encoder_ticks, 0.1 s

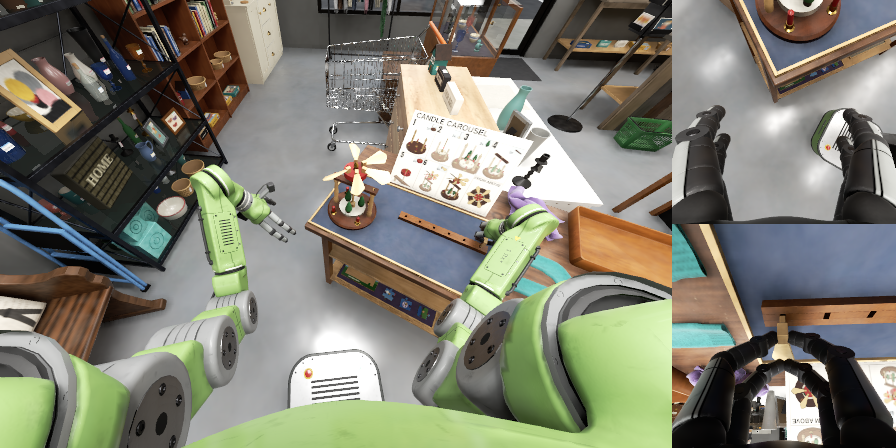R joints 47 -4 45 71 154 102 47, 462 -575 68, 37 -26 -89, 58 81 0, 7, tips 19 -12 146, 18 11 146, -18 6 145, -18 -5 145. L joints 7 27 -6 107 142 156 151, 560 142 128, 19 -42 -89, -88 -47 3, 126, tips 18 74 147, 18 -74 147, -18 -74 147, -18 74 147. Torso joints 760. Base. Camera 105 -8 736, 57 -6 -82, -10 -100 0
2587,2000,2561,2850,3798,3209,2587,7,19,-12,146,18,11,146,-18,6,145,-18,-5,145,2123,2352,1985,3264,3667,3818,3767,126,18,74,147,18,-74,147,-18,-74,147,-18,74,147,760,0,0,2048

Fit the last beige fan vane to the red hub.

2586,2000,2566,2852,3793,3219,2583,0,19,-1,141,18,-5,139,-18,-8,139,-18,8,139,2123,2352,1985,3264,3667,3818,3767,126,18,74,147,18,-74,147,-18,-74,147,-18,74,147,760,0,0,2048
